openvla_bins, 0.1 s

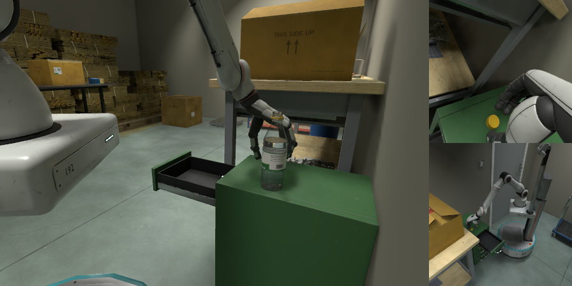R 182 37 784, -1 95 30, 100 -2 9, 46, tips 22 33 176, 30 100 178, 6 101 178, -18 102 172, -39 105 155. Camera 931, 0 -96 -29

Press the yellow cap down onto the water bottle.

128 133 129 128 128 127 87 128 126 128 128 128 128 128 128 128 128 128 128 128 128 128
